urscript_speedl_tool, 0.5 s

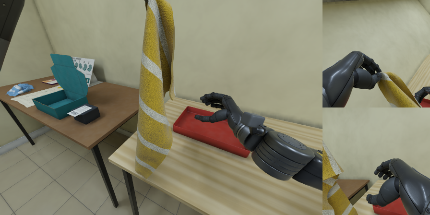R 140 211 365, -65 40 64, 41 -53 74, 57, tips 15 11 124, 21 83 125, 4 83 125, -13 83 122, -27 85 109. L -34 -82 347, 74 63 22, -60 78 -19, 0, tips 19 -47 121, 22 -60 126, 4 -53 124, -13 -51 122, -27 -53 110. Base. Head -3 20. Camera 485, 0 50 87, 100 -1 0

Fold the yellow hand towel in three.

speedl(in_tool([0.088, -0.009, -0.011, -0.14, 0.17, 0.49]), a=5) # right
rq_move(115) # right
set_thumb([0.000, 0.004, 0.000]) # right
set_index([0.000, -0.004, 0.000]) # right
set_middle([0.000, 0.000, 0.000]) # right
set_ring([0.000, 0.000, 0.000]) # right
set_little([0.000, 0.000, 0.000]) # right
speedl(in_tool([-0.039, -0.011, 0.014, 0.02, -0.18, -0.16]), a=5) # left
rq_move(255) # left
set_thumb([0.000, 0.000, 0.000]) # left
set_index([0.000, 0.000, 0.000]) # left
set_middle([0.000, 0.000, 0.000]) # left
set_ring([0.000, 0.000, 0.000]) # left
set_little([0.000, 0.000, 0.000]) # left
set_base([0.000, 0.000, 0.000])
set_head([0.00, 0.00])
